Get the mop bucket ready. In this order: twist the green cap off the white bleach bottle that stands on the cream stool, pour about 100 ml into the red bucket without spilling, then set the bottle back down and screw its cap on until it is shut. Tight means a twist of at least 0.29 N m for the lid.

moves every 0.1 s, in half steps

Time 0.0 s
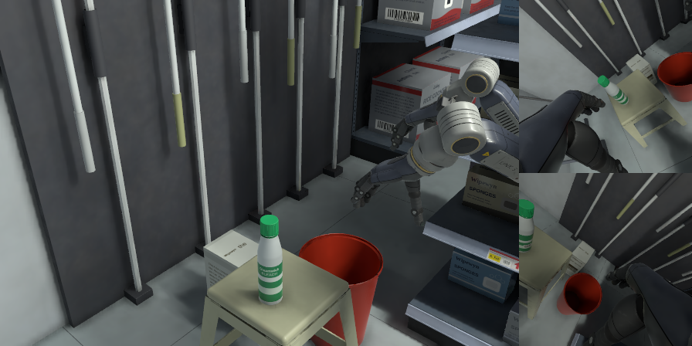C529 R592644539500600499426501567096t515488623i521606624m504606625r487607622l472604602e659651504 L561639468500600500574500433096t515512623i521394624m504394625r487393622l472396602e639628468

R500498498 L500500498
hold
Li501500500r500511501l500502501
Li502500500m501500500r500542494l502524507
Li502500500m502500500r502563467l506554496
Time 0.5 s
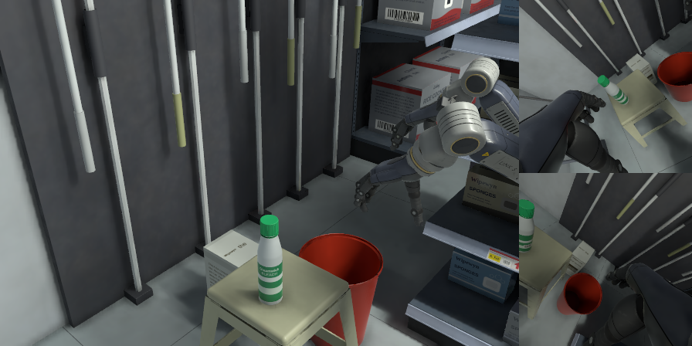C529 R591644539500600499426501567096t515488623i521606624m504606625r487607622l472604602e659651504 L561640468500600500574500433096t515512623i523395624m505394625r487425619l473413608e639628468

Lr503549448l507560468
Lr502521458l505536455
Ll501510466
hold
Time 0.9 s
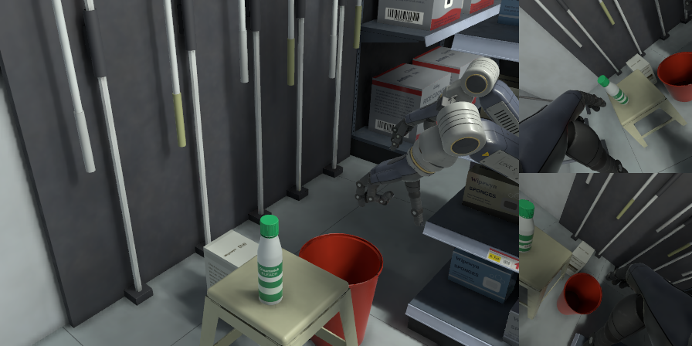C529 R591644539500600499426501567096t515488623i521606624m504606625r487607622l472604602e659651504 L561640468500600500574500433096t515512623i523394624m506394625r490461570l478462564e639628468

Lr500500498l500498495
R492496499497500506500 L493488505502500498500r500500498l500499497
R476488496490502512500 L479472513505500497500r500500498l501500498
R456478494480502521500 L461452524505498495500r500500498
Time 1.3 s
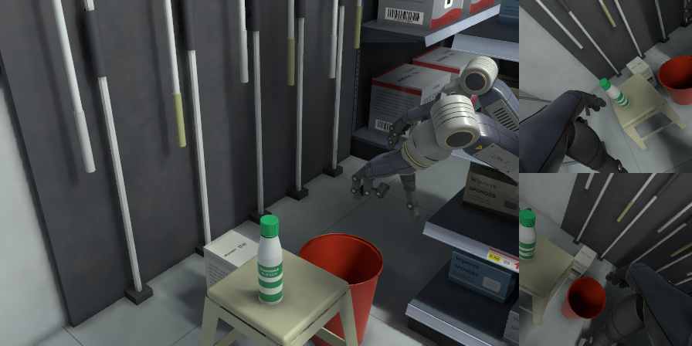C529 R588643538494600494426500568096t515488623i521606624m504606625r487607622l472604602e658651504 L558635471502600502574500433096t515512623i523394624m506394625r490461568l479461560e635626472

R439472491473502528500 L447434535507498493500e426418572
R429468489470504533500 L438422540509498494500e431376577
R427466489467504535500 L436418539511500494500r500499499e436370562
R429468487467504537500 L436418537509500494500e444376543
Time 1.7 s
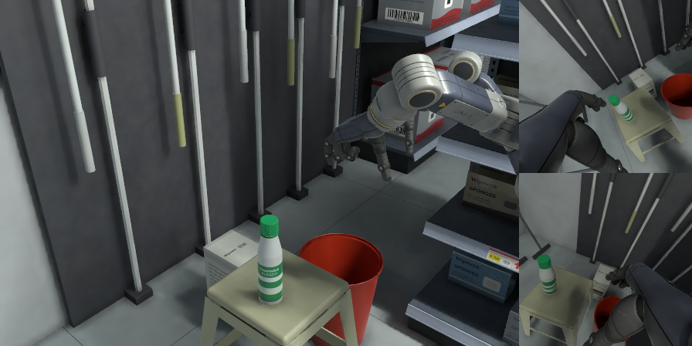C529 R571636535470591472428498570096t515488623i521606624m504606625r487607622l472604602e651648505 L544619480508599509575500434096t515512623i523394624m506394625r490460567l479461560e620603487

R429468487469504537500 L436418537510498492500e439398524
R427470487469504535500 L438418540512498492500e435418509
R427470489467506535500 L438420540511498494500e441434502
R427470489467506535500 L438420540511498494500e442438496
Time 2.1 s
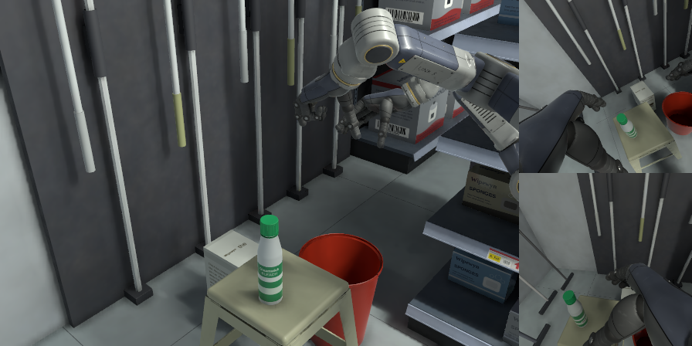C529 R553628532447571453431497573096t515488623i521606624m504606625r487607622l472604602e648646504 L530601489514598516576500435096t515512623i523394624m506394625r490460567l479461560e606584490

R427470487469504535500e486494489 L438420540510498492500e439438489
R427472487469504537500 L438420540512498492500e440440483
R427474487467504535500 L438422540511498494500e441442477
R427470487469506535500 L438420542511498494500e440440471
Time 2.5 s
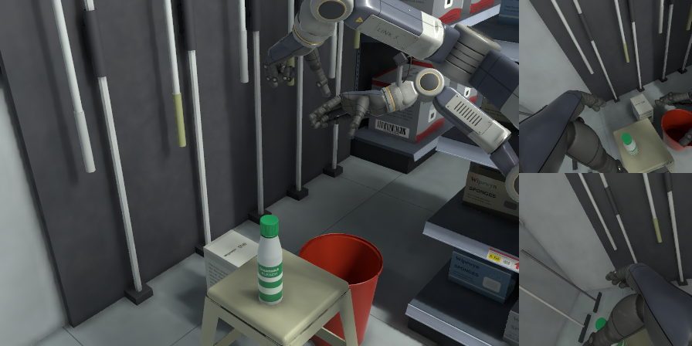C529 R536621529431541441434497575096t515488623i521606624m504606625r487607622l472604602e644644502 L516584498520595523577500436096t515512623i523394624m506394625r490460567l479461560e592570486

R426472485469506535500 L440420542511498494500e437444465
R426474485467504535500 L438420540511498494500e430456457
R424474484469504537500 L438420540512498492500
R433478486474506532500 L447432537509498494500
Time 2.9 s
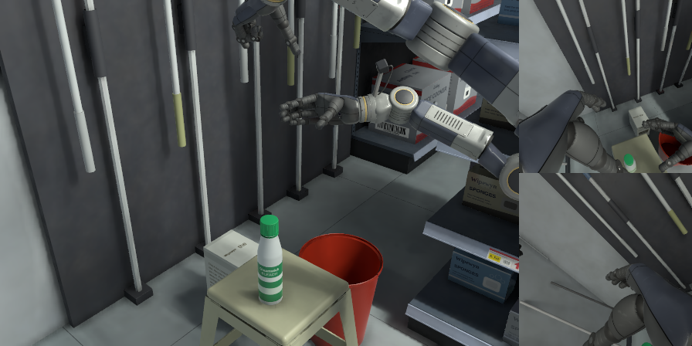C529 R519614526422507437437498578096t515488623i521606624m504606625r487607622l472604602e639641500 L503566507525592530577499437096t515512623i523394624m506394625r490460567l479461560e577558476

R451482489480504523500 L461448528509498495500
R473488493487502514500 L481468517
R492494499 L496486509
L503496505502500500500
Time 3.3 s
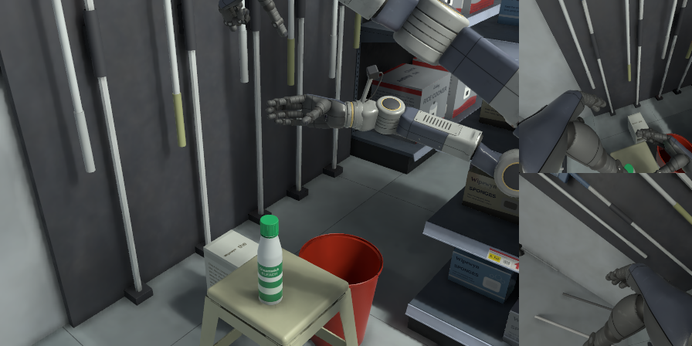C529 R513612525421495438438499579096t515488623i521606624m504606625r487607622l472604602e635638499 L498561511526591533578500437096t515512623i523394624m506394625r490460567l479461560e570553469

hold
hold
hold
L504500499
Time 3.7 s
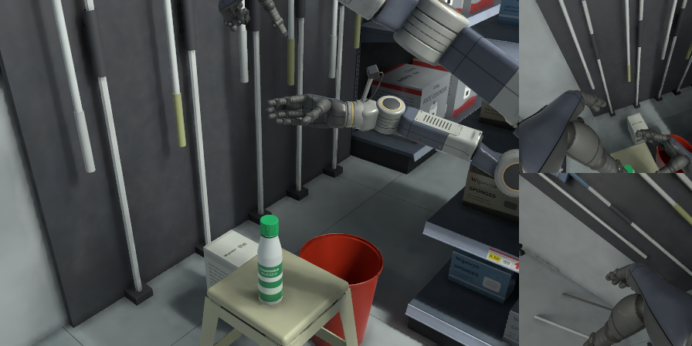C529 R513612525421495438438499579096t515488623i521606624m504606625r487607622l472604602e635638499 L498561511527591533578500437096t515512623i523394624m506394625r490460567l479461560e570553469

R505498497 L506500499
hold
R504496499
L504498499
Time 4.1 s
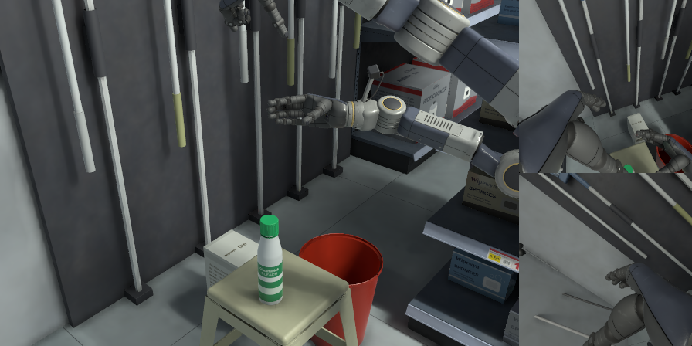C529 R514611525421495438438499579096t515488623i521606624m504606625r487607622l472604602e636638499 L498561511527591533578500437096t515512623i523394624m506394625r490460567l479461560e570553469

hold
hold
R502502500 L504502499
R502508500e496510499 L504508499e492516497
R504516501e496518499 L504516501e493524495
